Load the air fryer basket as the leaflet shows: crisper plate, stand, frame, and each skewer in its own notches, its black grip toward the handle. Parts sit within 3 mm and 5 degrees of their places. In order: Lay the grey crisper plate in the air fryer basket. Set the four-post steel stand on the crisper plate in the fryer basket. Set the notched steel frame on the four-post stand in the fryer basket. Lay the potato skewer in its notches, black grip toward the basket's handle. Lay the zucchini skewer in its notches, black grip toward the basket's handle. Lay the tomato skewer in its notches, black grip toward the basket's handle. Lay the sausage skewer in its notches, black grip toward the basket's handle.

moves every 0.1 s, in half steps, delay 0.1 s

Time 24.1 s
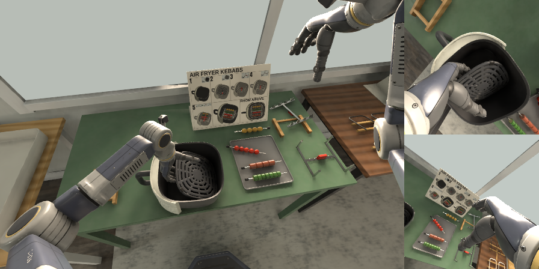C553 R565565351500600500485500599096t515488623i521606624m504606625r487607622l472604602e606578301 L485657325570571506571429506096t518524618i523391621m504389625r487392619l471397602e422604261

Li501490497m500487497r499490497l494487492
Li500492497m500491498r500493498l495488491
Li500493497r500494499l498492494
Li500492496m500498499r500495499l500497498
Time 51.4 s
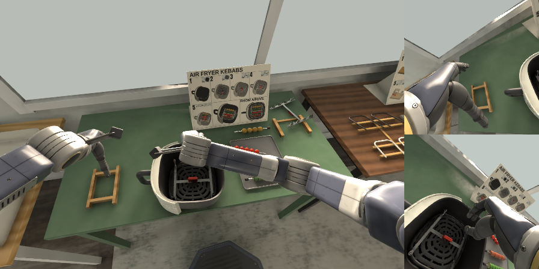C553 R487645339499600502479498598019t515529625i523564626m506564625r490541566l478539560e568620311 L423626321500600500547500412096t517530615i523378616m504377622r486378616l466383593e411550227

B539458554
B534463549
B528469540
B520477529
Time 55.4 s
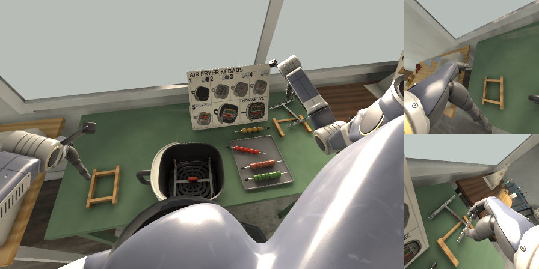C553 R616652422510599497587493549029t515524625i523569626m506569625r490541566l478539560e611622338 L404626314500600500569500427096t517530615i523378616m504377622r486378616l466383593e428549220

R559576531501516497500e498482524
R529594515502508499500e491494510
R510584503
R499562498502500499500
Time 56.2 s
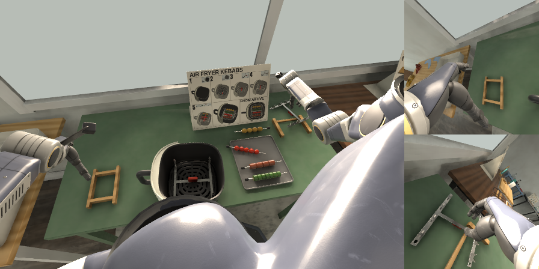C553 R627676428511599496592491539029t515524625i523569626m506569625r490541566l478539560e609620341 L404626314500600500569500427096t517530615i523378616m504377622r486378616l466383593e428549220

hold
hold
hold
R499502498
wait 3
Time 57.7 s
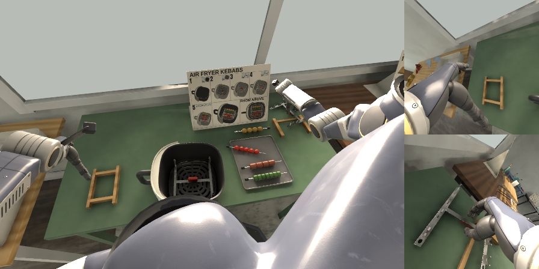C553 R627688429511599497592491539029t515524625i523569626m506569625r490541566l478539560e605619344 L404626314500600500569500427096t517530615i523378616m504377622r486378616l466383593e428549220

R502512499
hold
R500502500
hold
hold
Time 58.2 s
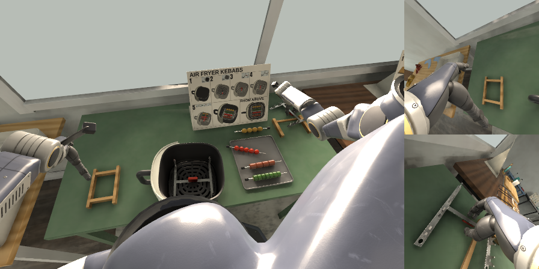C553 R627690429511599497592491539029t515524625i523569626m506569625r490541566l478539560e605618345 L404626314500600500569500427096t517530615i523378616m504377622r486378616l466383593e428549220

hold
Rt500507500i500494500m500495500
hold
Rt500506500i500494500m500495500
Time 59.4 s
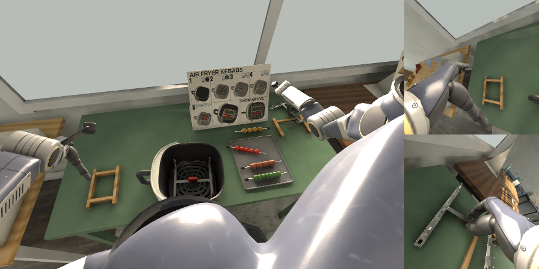C553 R628690429511599497592491539006t515536625i524557626m506558625r490541566l478539559e605618345 L404626314500600500569500427096t517530615i523378616m504377622r486378616l466383593e428549220

Rt501513496m500495497
Rr500500497l501501497
R501498497r500500497
R501488497l500500498
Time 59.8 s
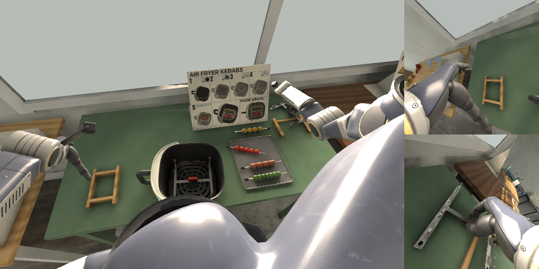C553 R627689429511599497592491539005t514536625i524556626m507558625r490541562l479540555e605619344 L404626314500600500569500427096t517530615i523378616m504377622r486378616l466383593e428549220

R504464492500498500500r500500497l500500498
R509432479500496500500
R508428454501490502500t502512496m499495498r500501497l500501498
R497448424501482502500e526550409
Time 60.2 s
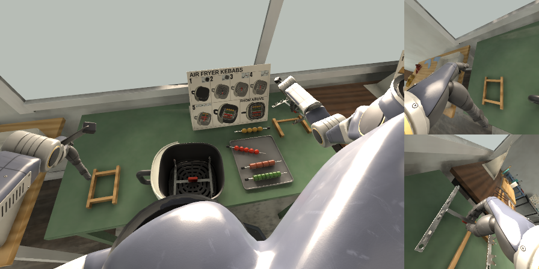C553 R628676422511599498589491544005t514537625i524556626m506558625r490541558l478541553e610624335 L404626314500600500569500427096t517530615i523378616m504377622r486378616l466383593e428549220

R475464409499476503500
R439468416499476503500r500501498l500501498
R413470428498476501500
R404472431498476501500
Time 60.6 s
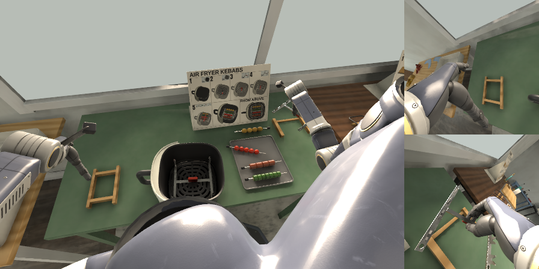C553 R613668405510600500580492560005t514537625i524556626m506558625r490542556l478542551e607634314 L404626314500600500569500427096t517530615i523378616m504377622r486378616l466383593e428549220

R403472434499476503500
R403472434499476503500e471514451
R404472431499476503500e475510456
R406472431499478503500e472506459
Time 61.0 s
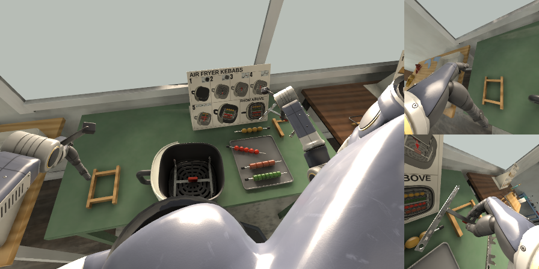C553 R592661390508600501568493573005t514537625i524556626m506558625r490542556l478542551e599638302 L404626314500600500569500427096t517530615i523378616m504377622r486378616l466383593e428549220

R405472433499478503500
R403472434499476503500
R405472433499476503500
R407472434499476503500
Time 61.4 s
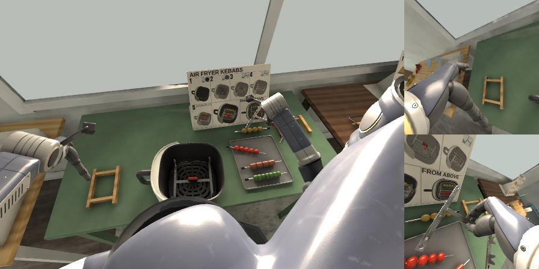C553 R572655378507600502556494583005t514537625i524556626m506558625r490542556l478542551e593639293 L404626314500600500569500427096t517530615i523378616m504377622r486378616l466383593e428549220

R407474434499476503500
R405476433497476503500
R405480433497476503500e519496580
R405488433498476501500
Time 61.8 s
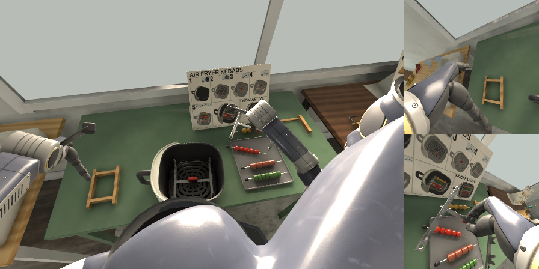C553 R547649362504600503538496593005t514537624i524556626m506558625r490542556l478542551e595638301 L404626314500600500569500427096t517530615i523378616m504377622r486378616l466383593e428549220

R410496437498478501500
R423500448497482503500e468492552
R434500454497484503500t503512496i499493498r500501499e456498512
R438502455499484503500e451500495
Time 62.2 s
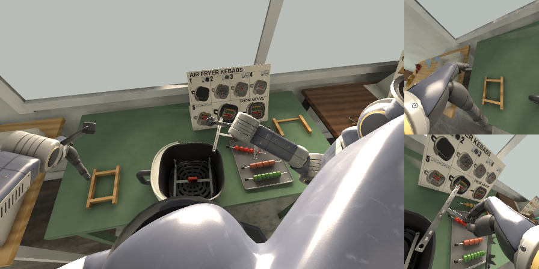C553 R531648352503600502526497597005t514537624i524557626m506558625r490542556l478542551e590637311 L404626314500600500569500427096t517530615i523378616m504377622r486378616l466383593e428549220

R438502453499484503500e450500493
R436502454498484501500e449498496
R428502450499484503500e445494501
R414502442499480503500e438488506
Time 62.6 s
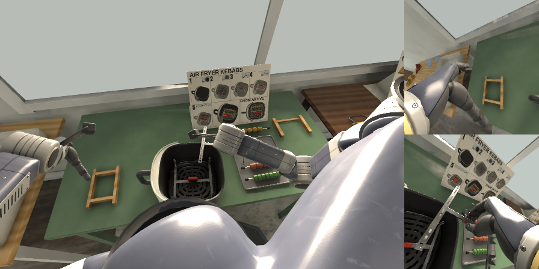C553 R516648341502600502514498599005t515537624i524557626m506558625r490543556l478542551e580637309 L404626314500600500569500427096t517530615i523378616m504377622r486378616l466383593e428549220

R407502434499478503500e431484511
R407504434499478503500
R419510443499480503500
R444516459499484503500
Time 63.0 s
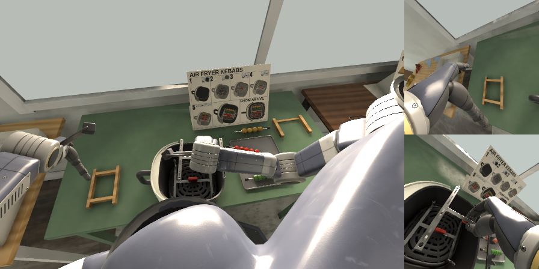C553 R495650328501600501498499600005t515537624i524557626m506558625r490543556l478542551e566633311 L404626314500600500569500427096t517530615i523378616m504377622r486378616l466383593e428549220

R467520476499490503500
R487516488
R499510496
R502504499
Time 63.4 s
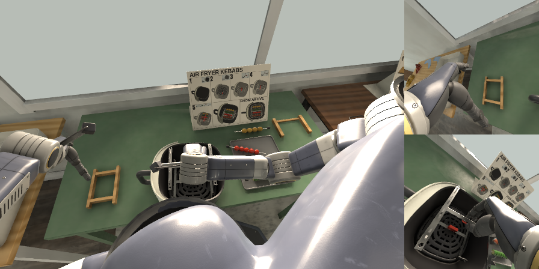C553 R490653325501600501494499600005t515537624i524557626m506558625r490543556l478542551e564632311 L404626314500600500569500427096t517530615i523378616m504377622r486378616l466383593e428549220

hold
hold
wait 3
R504500500
hold
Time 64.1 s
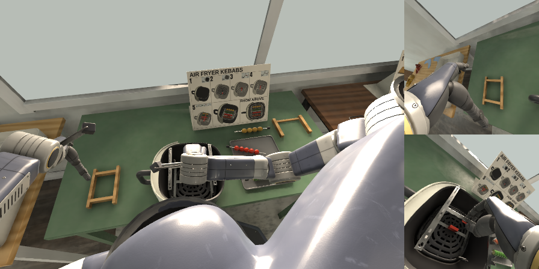C553 R490653325500600501494499600005t515537624i524557626m506558625r490543556l478542551e564633311 L404626314500600500569500427096t517530615i523378616m504377622r486378616l466383593e428549220

hold
R504512499501502502500
R504526499501504504500
R504548499503504503500
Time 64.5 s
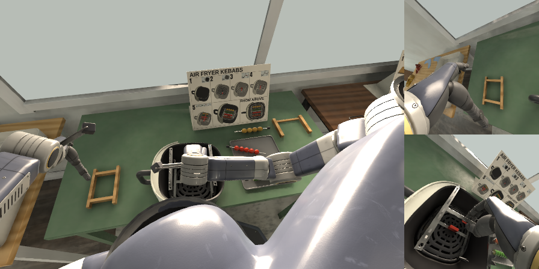C553 R490657325499600502496498600005t515537624i524557626m506558625r490543556l478542551e565633310 L404626314500600500569500427096t517530615i523378616m504377622r486378616l466383593e428549220

R504568499503504503500
R504572499
R504564499
R502546499
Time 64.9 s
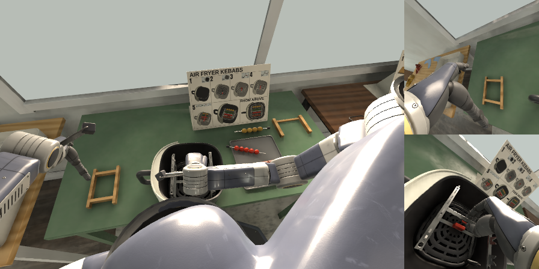C553 R491672325498600503497497600005t515537624i524557626m506558625r490543556l478542551e569635308 L404626314500600500569500427096t517530615i523378616m504377622r486378616l466383593e428549220

R502530499
R502520499
R502516499
R500510500500502500500
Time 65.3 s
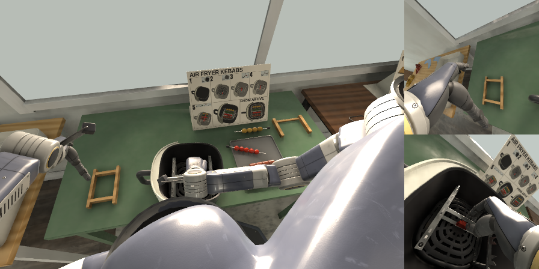C553 R490676325498600503497497600005t515537624i524557626m506558625r490543556l478542551e570635308 L404626314500600500569500427096t517530615i523378616m504377622r486378616l466383593e428549220

hold
hold
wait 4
R499502498
hold
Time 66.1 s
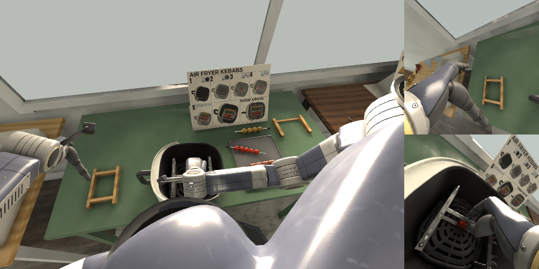C553 R490676325498600503498497600005t515537624i524557626m506558625r490543556l478542551e569635308 L404626314500600500569500427096t517530615i523378616m504377622r486378616l466383593e428549220

R499502498
hold
R500502500
hold
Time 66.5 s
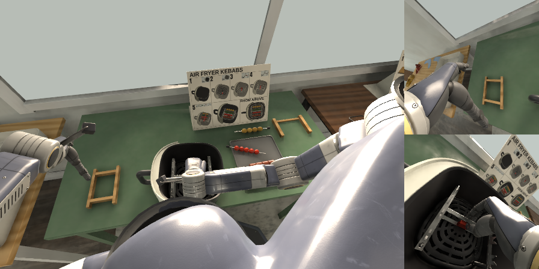C553 R489676325498600503498497600006t515536625i524557626m506558625r490543556l478542551e569635308 L404626314500600500569500427096t517530615i523378616m504377622r486378616l466383593e428549220

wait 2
Rt502506498i499496499m500497499
Rt500501500i500499500m500499500
Rt500499500i500502500m500502500
Rt500498500i500503500m500503500
Rt500497500i500504500m500504500
Rt500494500i500508500m500506500r500499502l500499501
Ri500506499m500503500r500498506l501497503
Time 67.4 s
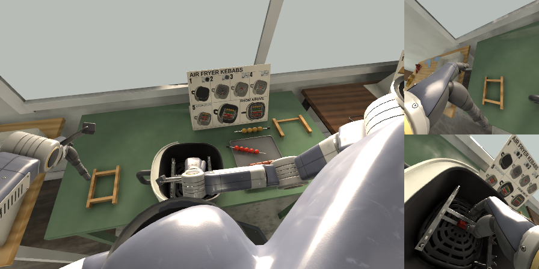C553 R489676325498600503498497600013t514533625i524561626m506562625r490543556l478542551e569635308 L404626314500600500569500427096t517530615i523378616m504377622r486378616l466383593e428549220

Rt501497500i500503499r500499504l500499504
Rr500497504l500499503
Rr500499505l501500505
hold
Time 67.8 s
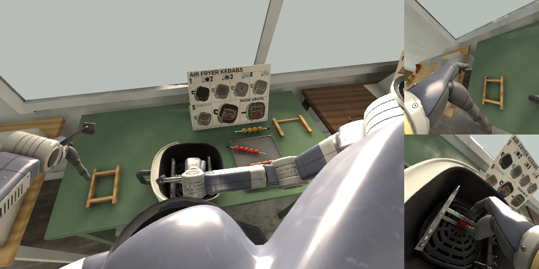C553 R489676325498600503498497600020t515529625i524565625m506564625r490539562l478539556e569635308 L404626314500600500569500427096t517530615i523378616m504377622r486378616l466383593e428549220

Ri500499500r500501503l501500504
Rr500500502l500500502
hold
hold
R504478499
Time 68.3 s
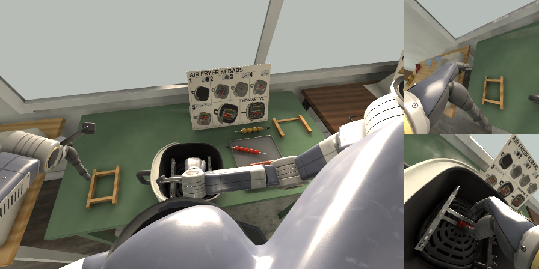C553 R489676325498600503498497600020t515529625i524564625m506564625r490540566l479539560e569635308 L404626314500600500569500427096t517530615i523378616m504377622r486378616l466383593e428549220

R504452499
R503418501
R507390506
R528390524
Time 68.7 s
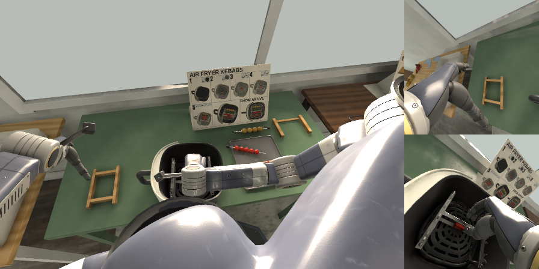C553 R490658325498600503498497600020t515529625i524564625m506564625r490540566l479539560e566634309 L404626314500600500569500427096t517530615i523378616m504377622r486378616l466383593e428549220

R551410545
R575448568499496498500
R592482585
R598498589500496500500
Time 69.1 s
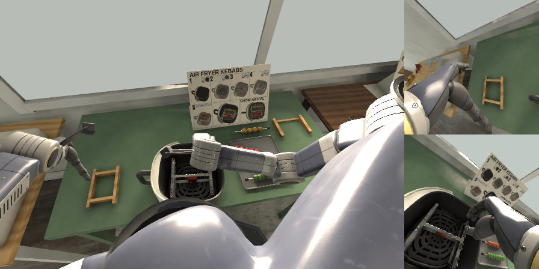C553 R505645339498600502496498600020t515529625i524564625m506564625r490540566l479539560e575636310 L404626314500600500569500427096t517530615i523378616m504377622r486378616l466383593e428549220

R598502589500496500500
R595504588499496498500
R592508587501496497500
R592518587502496499500
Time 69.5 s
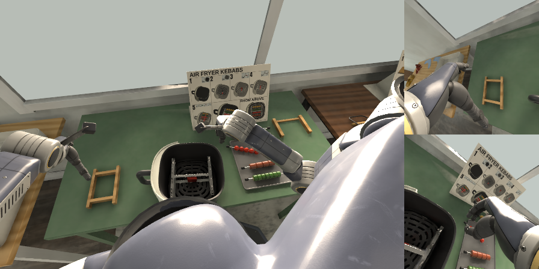C553 R524645357499600501493499600020t515529625i524564625m506564625r490540566l479539560e588638301 L404626314500600500569500427096t517530615i523378616m504377622r486378616l466383593e428549220

R594530586500496500500
R592542585500496500500
R588552582502496499500
R588558580502496499500
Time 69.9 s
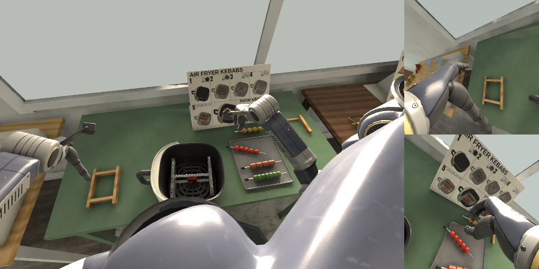C553 R546654378499600501489499599020t515529625i524564625m506564625r490540566l479539560e591639294 L404626314500600500569500427096t517530615i523378616m504377622r486378616l466383593e428549220

R585560579500496500500
R577564574500496500500
R567568565
R546564543500498500500
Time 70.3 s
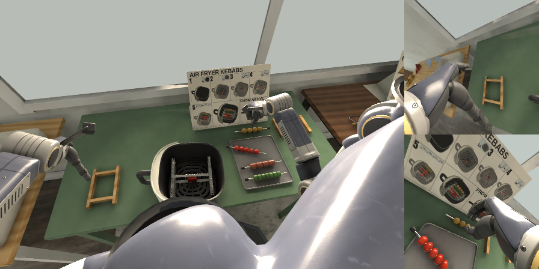C553 R564668394499600500487500599020t515529625i524564625m506564625r490540566l479539560e589639296 L404626314500600500569500427096t517530615i523378616m504377622r486378616l466383593e428549220

R523556521
R510536509
R503518501
R500510500
